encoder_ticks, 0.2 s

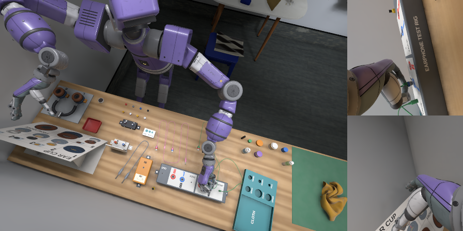R joints 4 133 32 135 -129 70 -13, 529 -230 387, 73 27 -63, 44 -89 12, 96, tips 15 -12 123, 21 106 124, 4 106 125, -13 107 122. L joints 63 72 -65 83 -25 -23 41, 587 541 73, 52 72 -45, -82 57 -4, 0, tips 18 -35 106, 19 -56 108, 7 -45 63, -10 -43 56. Torso joints 432. Base. Camera 615 303 961, -38 -6 -92, -27 96 5
2092,3564,2407,3585,579,2843,1906,96,15,-12,123,21,106,124,4,106,125,-13,107,122,2766,2868,1310,2987,1761,1781,2519,0,18,-35,106,19,-56,108,7,-45,63,-10,-43,56,432,0,0,2048

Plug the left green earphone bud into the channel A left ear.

2092,3564,2407,3585,579,2843,1906,96,15,-12,123,21,106,124,4,106,125,-13,107,122,2755,2859,1318,2976,1743,1783,2533,0,20,-54,95,23,-38,95,7,-44,63,-10,-42,56,432,0,0,2048
